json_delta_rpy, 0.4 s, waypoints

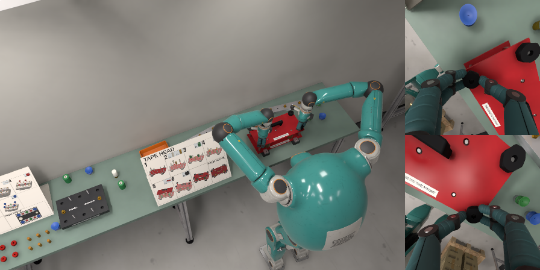R 391 -150 975, 0 0 -100, 57 -82 0, 21, tips 0 -19 144, 12 18 145, -12 20 146. L 392 91 974, 2 1 -100, 86 -51 1, 20, tips 0 19 145, 12 -18 146, -12 -19 146. Base. Camera -489 721 2639, 52 -18 -83, -38 -93 -4

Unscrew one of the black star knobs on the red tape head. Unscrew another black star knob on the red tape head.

{"right": {"position": {"x": -2.1, "y": -2.4, "z": 1.5}, "rotation": {"roll": 0.0, "pitch": -0.2, "yaw": 54.9}, "grip": 0.05, "thumb": {"thumb_x": 0.0, "thumb_y": 38.9, "thumb_z": -25.9}, "index": {"index_x": 0.0, "index_y": -31.7, "index_z": -15.9}, "middle": {"middle_x": 0.0, "middle_y": -33.8, "middle_z": -16.9}}, "left": {"position": {"x": -0.9, "y": 0.9, "z": 1.0}, "rotation": {"roll": -1.1, "pitch": -0.2, "yaw": 55.1}, "grip": 0.04, "thumb": {"thumb_x": 0.0, "thumb_y": -39.0, "thumb_z": -26.6}, "index": {"index_x": 0.0, "index_y": 34.9, "index_z": -18.0}, "middle": {"middle_x": 0.0, "middle_y": 36.0, "middle_z": -19.0}}, "base": {"forward": -0.1, "left": -0.2, "turn_left": 0.0}}
